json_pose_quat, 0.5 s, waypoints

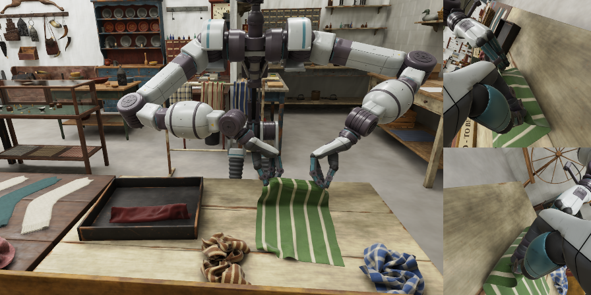R 525 63 895, 40 13 -91, -32 95 0, 0, tips 17 50 153, 26 63 155, 6 67 155. L 529 257 899, 43 -2 -90, 1 100 -2, 0, tips 20 -50 153, 31 -58 154, 6 -64 156. Base. Camera 1499 11 1402, -93 -11 -36, -11 99 -2
{"right": {"position": [0.525, 0.063, 0.895], "rotation": [0.211, -0.158, 0.964, 0.032], "gripper": 0.000, "thumb": [0.017, 0.050, 0.153], "index": [0.026, 0.063, 0.155], "middle": [0.006, 0.067, 0.155]}, "left": {"position": [0.529, 0.257, 0.899], "rotation": [0.219, 0.002, 0.976, -0.012], "gripper": 0.000, "thumb": [0.020, -0.050, 0.153], "index": [0.031, -0.058, 0.154], "middle": [0.006, -0.064, 0.156]}, "base": [0.000, 0.000, 0.000]}

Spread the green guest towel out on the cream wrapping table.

{"right": {"position": [0.490, 0.062, 0.852], "rotation": [0.212, -0.155, 0.964, 0.035], "thumb": [0.024, 0.076, 0.143], "index": [0.028, 0.045, 0.148], "middle": [0.007, 0.057, 0.151]}, "left": {"position": [0.494, 0.259, 0.854], "rotation": [0.213, -0.001, 0.977, -0.011], "thumb": [0.024, -0.073, 0.143], "index": [0.029, -0.045, 0.147], "middle": [0.007, -0.052, 0.150]}}
